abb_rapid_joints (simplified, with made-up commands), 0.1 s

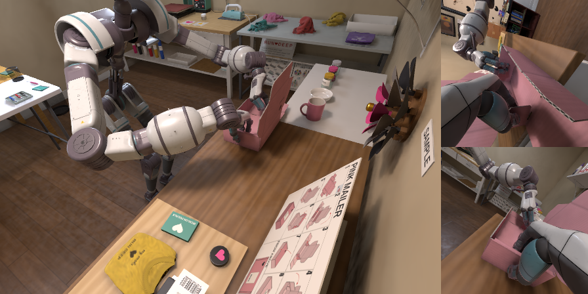R joints 85 43 -59 95 98 -65 -46, 722 -86 48, 1 13 -99, 7 99 13, 25, tips 21 37 152, 29 80 154, 6 84 153. L joints 64 44 -38 109 66 -55 -66, 771 137 55, 67 -3 -74, 5 100 0, 0, tips 21 -47 152, 30 -65 154, 7 -64 153. Torso joints 435. Base. Camera 1052 -806 698, -38 64 -67, 88 47 -6
T_ROB_R: MoveAbsJ [84.7,42.9,-59.3,95.4,97.7,-65.3,-46.0], v10, fine, tool0;
T_ROB_R: g_MoveTo 25.3;
T_ROB_R: Set_thumb [21.3,36.6,152.4];
T_ROB_R: Set_index [29.4,80.2,153.6];
T_ROB_R: Set_middle [5.6,84.3,153.5];
T_ROB_L: MoveAbsJ [64.1,43.6,-37.7,109.1,65.8,-55.2,-66.0], v10, fine, tool0;
T_ROB_L: g_MoveTo 0.0;
T_ROB_L: Set_thumb [21.0,-46.6,152.1];
T_ROB_L: Set_index [29.9,-64.7,154.0];
T_ROB_L: Set_middle [6.6,-64.0,153.3];
Set_torso [434.7];
Set_base [0.0,0.0,0.0];

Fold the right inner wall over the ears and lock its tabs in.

T_ROB_R: MoveAbsJ [87.5,41.4,-62.4,95.3,92.7,-68.5,-41.7], v150, fine, tool0;
T_ROB_R: g_MoveTo 10.5;
T_ROB_R: Set_thumb [22.3,42.6,151.4];
T_ROB_R: Set_index [29.3,76.2,153.6];
T_ROB_R: Set_middle [5.6,83.3,153.5];
T_ROB_L: MoveAbsJ [64.2,43.6,-37.8,109.0,65.9,-55.4,-66.1], v20, fine, tool0;
T_ROB_L: Set_thumb [24.6,-66.6,144.5];
T_ROB_L: Set_index [29.1,-50.3,147.8];
T_ROB_L: Set_middle [6.8,-58.7,150.8];
Set_base [-0.1,0.1,0.0];
